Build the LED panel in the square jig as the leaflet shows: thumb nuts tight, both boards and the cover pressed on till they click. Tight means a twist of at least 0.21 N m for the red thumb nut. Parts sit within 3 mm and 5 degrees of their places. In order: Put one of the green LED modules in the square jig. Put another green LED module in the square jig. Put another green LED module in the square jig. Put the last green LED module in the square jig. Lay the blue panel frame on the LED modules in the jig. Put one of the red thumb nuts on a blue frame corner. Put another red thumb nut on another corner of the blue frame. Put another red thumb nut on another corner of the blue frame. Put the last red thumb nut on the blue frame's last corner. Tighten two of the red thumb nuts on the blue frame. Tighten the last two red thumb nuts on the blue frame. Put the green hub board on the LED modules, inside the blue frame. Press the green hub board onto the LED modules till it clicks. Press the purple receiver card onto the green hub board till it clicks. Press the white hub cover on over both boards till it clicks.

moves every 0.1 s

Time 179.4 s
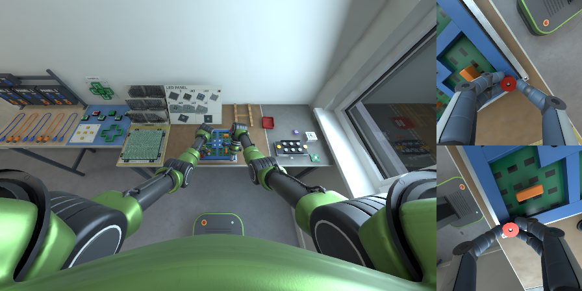C560 R525731359499600500527500596017t500483644i512517646m488517646e545640298 L470731359500600499432500427018t500519645i512484646m488483646e460640296 E500560

hold
R500499499501501500500t500522490i500482493m500482493 L499499500500501500500t500477489i500518493m500518493
R500499500501504500500t500532481i500473487m500472487 L499500500500504500500t500466479i500527486m500527487
R500499500501514500500t500534480i500472486m500471486 L499500500501514500500t500465478i500528486m500528486
R500499500500525500500t500534479i500472486 L498499501501526501500m500529486
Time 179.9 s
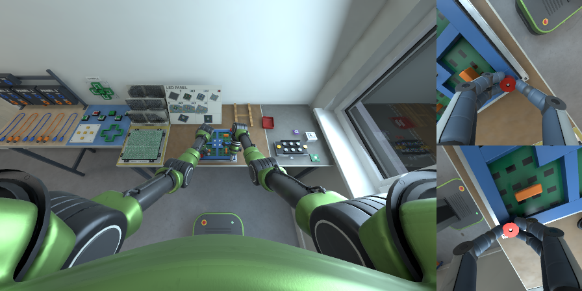C560 R525731359499600501532500595015t500484644i512516646m488516646e545640297 L470731359500600499429500430016t500517644i512485646m488483646e460641296 E500560

R500499500500535500500 L498499501501535501500t500466480
R500499500500539500500t500533480 L498499501500538501500
R500498500500541500500 L499499501500529501500
R500498500500542500500
R500498500500543500500
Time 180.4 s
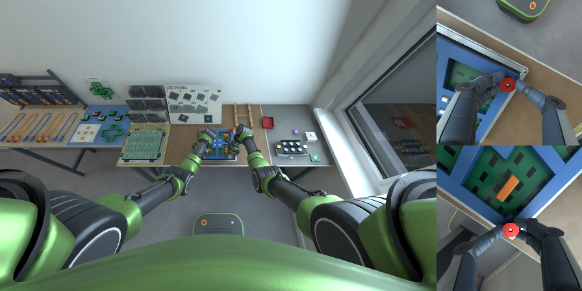C560 R525731360500600501575499566015t500484644i512516646m488516646e549645290 L470731360500600499407500464016t500517644i512484646m488483646e461644290 E500560

R500499500500541501500
R500499500500530501500
hold
hold
hold
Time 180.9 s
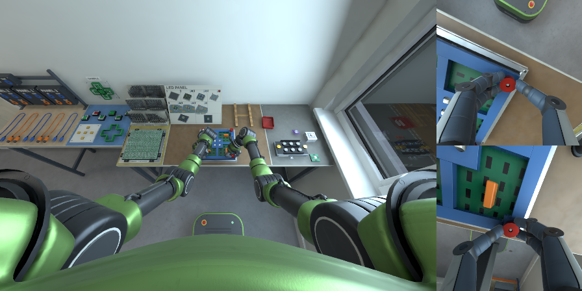C560 R525731360500600500593500536015t500484644i512516646m488516646e551649284 L470731360500600499406500466016t500517644i512485646m488483646e461645289 E500560

R500498499500502500500
hold
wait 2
R500497500t500518492i500485494m500485494 L499497502501501500500t500482492i500515494m500516494
R501496500500501500500t500499500i500499500m500499500 L499496503501500500500t500499500i500501500m500501500
R501495500499499500500t500499500i500501500m500501500 L499495503501498500500t500501500i500499500m500499500
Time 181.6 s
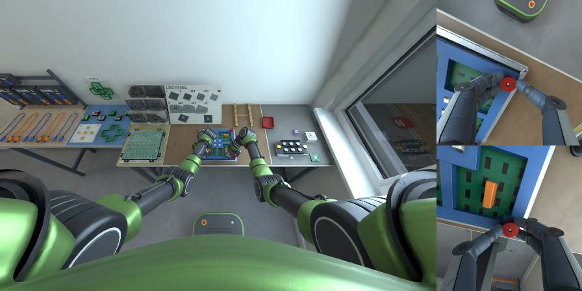C560 R525731360500600500594500535017t500482644i512516646m488517646e551649283 L470731360500600499406500466018t500518644i512484646m488482646e460645289 E500560

R500494500500494500500t500498500i500503500m500503500 L499494503501493500500t500502500i500498500m500497500
R500492500500475500500t500498500i500504500m500504500 L499492502501475500500t500502499i500497499m500496499
R500489499500454500500t500493500i500509500m500509500 L500489500502455498500t500508500i500491500m500492500
R500487498500439500500t500488500i500511500m500511500 L499487497508440492500t500512501i500487500m500490501
R500486498500434500500t500491500 L499487496515435487500t500509501i500490501m500492501
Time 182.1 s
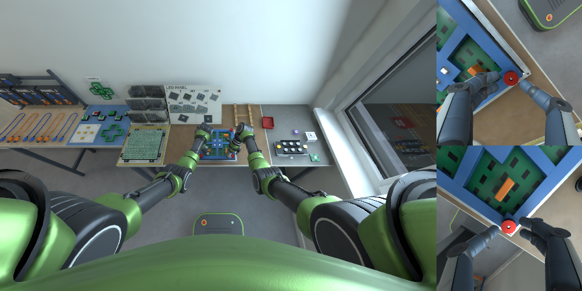C560 R525728360500600501565499576038t500472645i512526646m488527646e549645290 L470728360503600506434507425038t500529645i512473646m488473646e459643291 E500560

R500487496505441498500i500505500 L498489494516442489500i500495500
R499489495511452496500 L499489494512452493500
R500491494516460496500 L500490495508460496500
R501493495518462496500t500500501 L501492497504462498500
R503495497514453499500 L502495500495454498500
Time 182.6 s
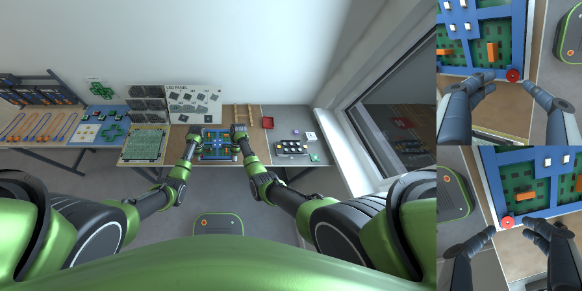C560 R526724360499598519504481598044t500469645i512529646m488530646e546648285 L470724360501597523495523403043t500531645i512470646m488471647e453650281 E500560

R502498499508443500500 L502497502485444497500
R502499501498434497500 L501498503481436494500
R500499503489431492500 L500498503483432492500
R499498502486430487500 L500499501489431492500
R499498500487430485500 L500498499495430494500
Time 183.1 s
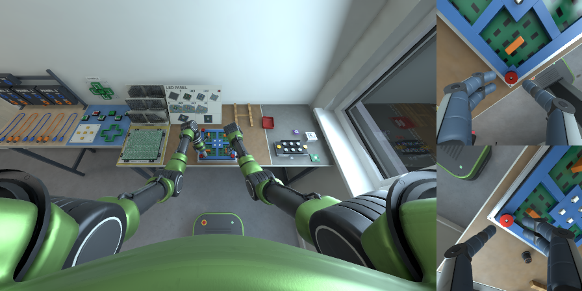C560 R526724360493599507423490562044t500469646i512529646m488530646e542647285 L471724360498600502576502435043t500531645i512470646m488471647e450647287 E500560

R499498498493429488500 L500498498498430497500
R500498498497429493500 L500498497500430498500
R502498498499429496500 L501498498500430499500
R502498499500429498500 L502499499501430499500
R501499500501429499500 L501499500501430499500
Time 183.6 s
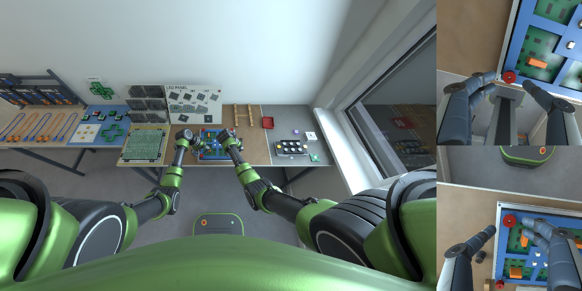C560 R526723361499600499405499468044t500469646i512529646m488530646e541650278 L471724361499600500596501528043t500531645i512470646m488471647e447653273 E500560

R501500500501429500500 L501500500501431499500
R501500500501432500500 L500499500501433499500
R501499500501435500500 L501499500502436499500
R500498500501437500500 L501498500502452499500
R500499500502438501500 L502498500502472499500
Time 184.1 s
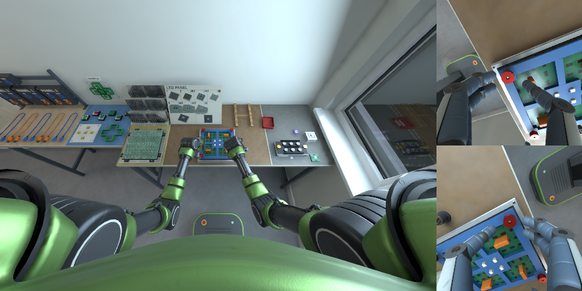C560 R526723361500600498471498404044t500469646i512529646m488530646e548655264 L470723361500600500542500591043t500531645i512470646m488471647e448656261 E500560

R500499501502447501500
R501499501502466500500 L501499500501496500500
R500498501502483500500
hold
hold
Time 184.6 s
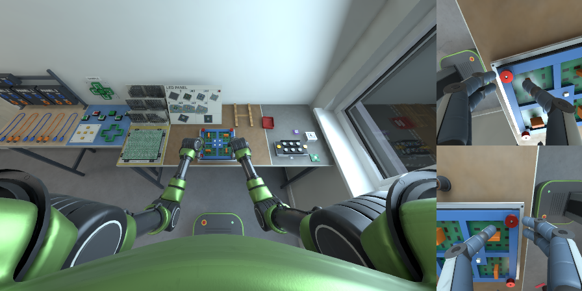C560 R526723361500600500509500400044t500469646i512529646m488530646e551656261 L471723361500600501536499593043t500531645i512470646m488471647e448656260 E500560

hold
hold
B505500500
B513500500
B524501501
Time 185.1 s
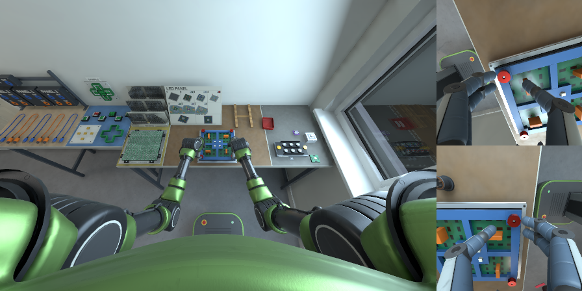C560 R526723362500600501509501400044t500469646i512529646m488530646e551656262 L471723363500600502536499593043t500531645i512470646m488471647e448657261 E500560

B533501501
B541501501
B547502501
B551502502
B553502501
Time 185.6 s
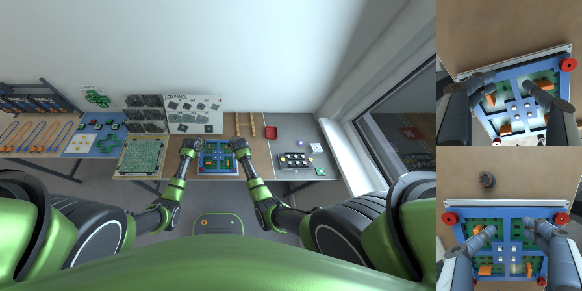C560 R526723361500600500509500400044t500469646i512529646m488530646e550656261 L471723362500600501536499593043t500531645i512470646m488471647e448656260 E500560

B552501501
B549501501
B544501502
B538502501
B531501501
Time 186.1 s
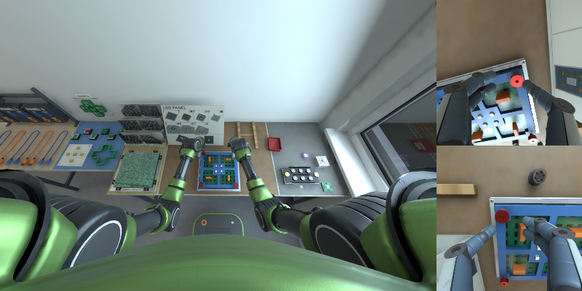C560 R525724360500600500509500400044t500469646i512529646m488530646e551656257 L471723360500600501536499593043t500531645i512470646m488471647e448656257 E500560

B521501500
B511500500
hold
hold
hold
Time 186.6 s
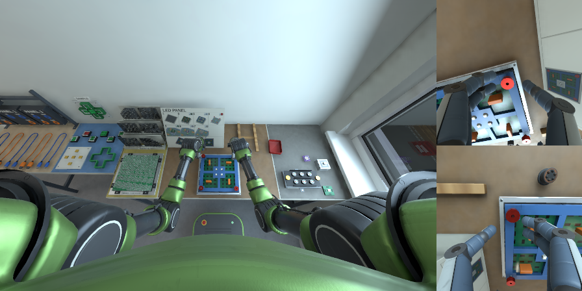C560 R526723361500600500509500400044t500469646i512529646m488530646e551656260 L471723361500600501536499593043t500531645i512470646m488471647e448657260 E500560

hold
hold
hold
L500500500
hold
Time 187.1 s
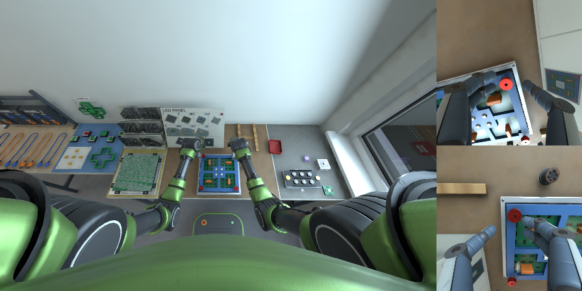C560 R526723361500600500509500400044t500469646i512529646m488530646e551656260 L471724361500600501536499593043t500531645i512470646m488471647e448656259 E500560

hold
R507509494t500506500i500496500m500495500 L507509494500501500500t500496500i500505500m500505500
R513518492500501500500t500512500i500489500m500488500 L513518492499502500500t500489500i500512500m500512500
R513521493t500513499i500489500 L513521492t500489500m500512500
R509515496t500511499i500489500m500488500 L509515495t500489500i500512500m500512500
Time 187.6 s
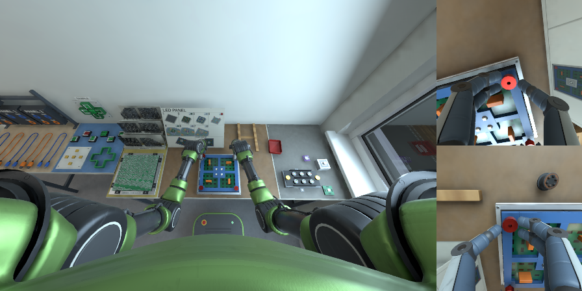C560 R529728360500600500508500400023t500480645i512520646m488520647e551657259 L474729360500600500538500593024t500522645i512480646m488480647e449656260 E500560

R503508498t500505500i500496500m500495500 L504508498t500498499i500502499m500502499
R501504498t500499500i500501500m500495500 Lt500494498i500505499m500505498
R501502498500503499500t500505498i500497499m500497499 L500502498500503500500t500489496i500508497m500509497
R501501498500509500500t500511495i500492497m500493497 L500501499500508500500m500509497
R501501498500523500500t500517493i500488496m500490496 L500500498500523500500t500491497i500506498m500506498
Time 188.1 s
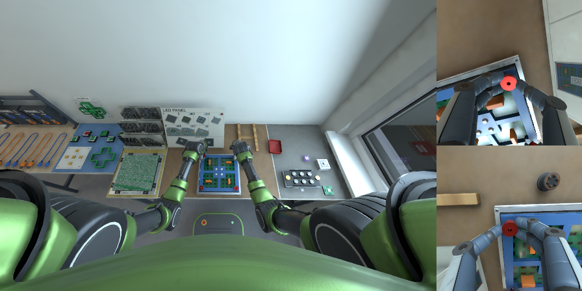C560 R529730359500600500503500400019t500481645i512518646m488517646e551657259 L475730359500600500543500590017t500518644i512483646m488484646e449656261 E500560

R501501498500539500500i500490497 L500500498500539501500t500490497i500507498m500507498
R501500498500553500500m500491497 L500500498500553500500t500488495i500509497m500508497
R501500498500564499500t500514495 L500501498500564500500
R502500498500571499500 L501500498500570499500t500487495m500509497
R502499498500575499500 L501500498500574499500i500510497
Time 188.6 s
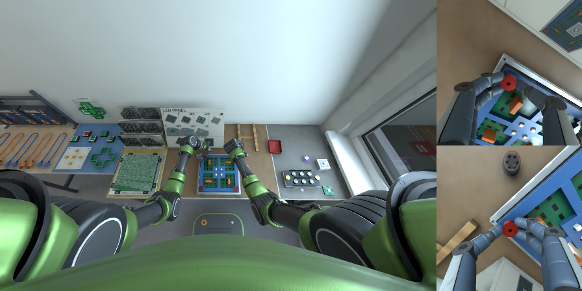C560 R529730359499600499431499428018t500482645i512517646m488516646e548655266 L474730359498600500594502533017t500518644i512483646m488485646e448655268 E500560

R501499498500576498500 L501500498500576499500
R501499498500576498500 L501500498499576499500
R501499498500575498500 L501500498499576499500
R501499498500575499500 L500500498498576499500
R501499498499575499500 L500500498498576499500
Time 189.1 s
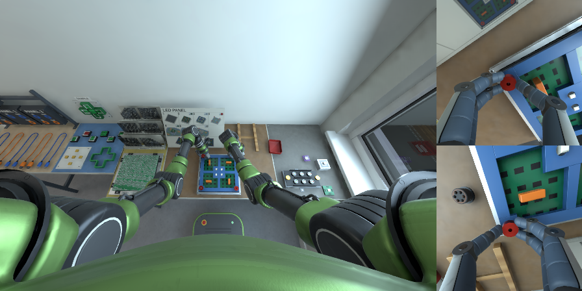C560 R530730359499600501403499526018t500482645i512517646m488516646e541648283 L474730359499600502575502434017t500518644i512484646m488484646e450648286 E500560

R501499498499575499500 L500499498498576500500
R500499498499575499500 L500499498499576500500
R500499498499575500500 L500499498499576501500
R500499498499575500500 L500499498499576501500
R500499498499575500500 L500500498499576502500
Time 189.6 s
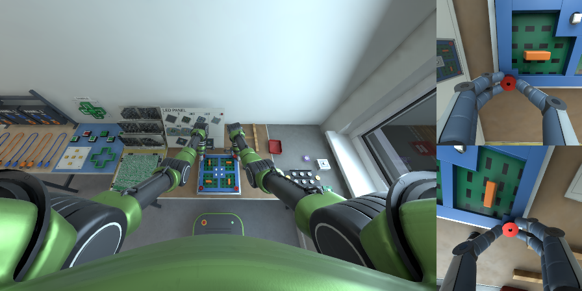C560 R529730358500600501475499597018t500482645i512517646m488517646e543641296 L474730358501600502479502402017t500518644i512484646m488484646e458640297 E500560

R500499499499575500500 L500500498499576502500
R500499499499575500500 L500500498499576502500
R500499499500575501500 L500500498499576502500
R500499499500576501500 L500500498500576502500
R500499499500576501500 L500500499500576502500
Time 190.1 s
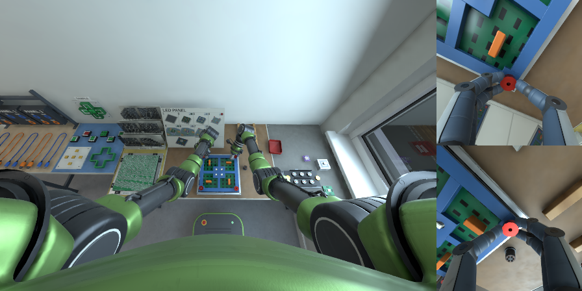C560 R529730358501600501564499577018t500482645i512517646m488516646e550646290 L474730359501600500408501461017t500518644i512484646m488484646e462645288 E500560

R500499500500576501500 L500500499500576502500
R500499500500576501500 L500500499500576502500
R500500500501576500500 L500500499501576501500
R501500500501576500500 L500500498501576501500
R501500499501576500500 L500500498502576501500
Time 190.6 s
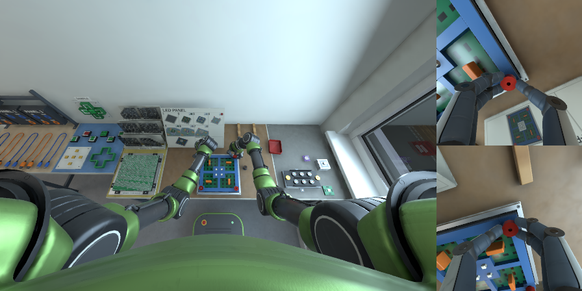C560 R529730359501600498595499470018t500482645i512517646m488516646e553654272 L474730359501600498428502569017t500518644i512484646m488485646e456653271 E500560

R501499499502573500500 L500500498502574501500
R501499499502568500500 L500500499502569500500
R501499499503561500500 L500499499502562500500
R501499500503545500500 L500499500503545500500
L500499500503526500500
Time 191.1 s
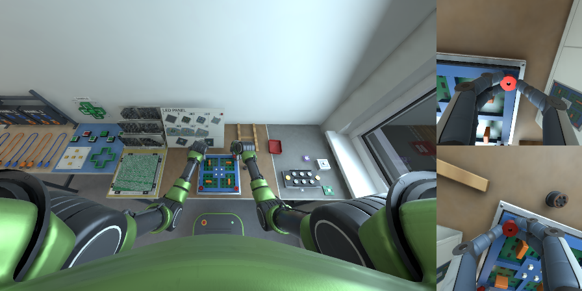C560 R529730359499600499540499408018t500482645i512517646m488516646e552656260 L474730359500600499505501600017t500518644i512484646m488485646e450656261 E500560

hold
hold
R501499500501501499500
hold
hold
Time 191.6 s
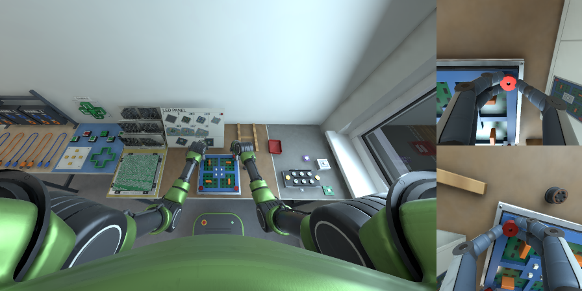C560 R529730359500600500535500406018t500482645i512517646m488516646e552657259 L474730359500600501511500599017t500518644i512484646m488484646e450656260 E500560

hold
R500499499500498500500t500509497i500494498m500494498 L500499500500498500500t500492498i500506498m500506498
R500498499500493500500t500501500i500499500m500499500 L499498499500494500500t500499500i500501500m500501500
R500498499500478500500t500499500i500501500m500501500 L499498499500478500500t500501500i500499500m500499500
R500498499500462500500t500497500i500502500m500503500 L499498499500462500500t500502500i500498500m500498500
R500498498500447500500t500497500i500504500m500504500 L499498499500447500500t500503500i500496500m500497500
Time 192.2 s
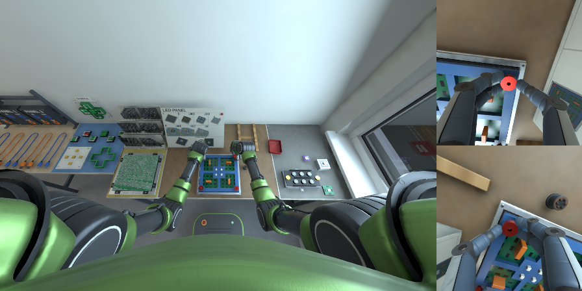C560 R529730359500600500553500415021t500480645i512519646m488518646e553656260 L474730359500600500491500600021t500520645i512482646m488482646e450656261 E500560

R499498499500436500500t500497500 L500498499500436500500
R499498499501428501500 L499499499501428500500
R499498500501425501500 L500499500501425500500t500501499
R499498500500423502500m500502500 L499498500501423501500i500499500m500498500
R499498499500423501500i500501500 L499498500501423501500t500501500i500498500m500497500
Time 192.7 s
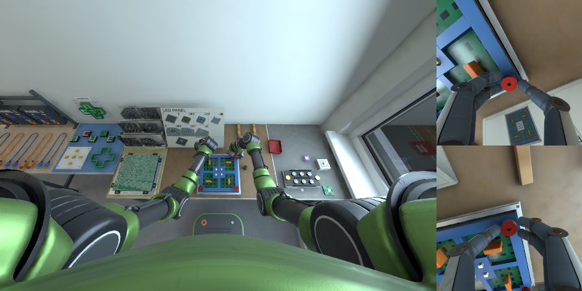C560 R529730359501600500600499496028t500477645i512522647m488521647e553653274 L474730359501600500413501549026t500523644i512479646m488480646e457653273 E500560

R499498499499423501500t500499500m500502500 L499498499500423501500t500501501m500497500
R500498498499424501500 L499499498500424501500
R500498498499424500500 L499498498499424500500t500501501i500499500
R500498497499424500500 L499498497499424500500m500499500
R500498497499423500500 L500498497499423500500
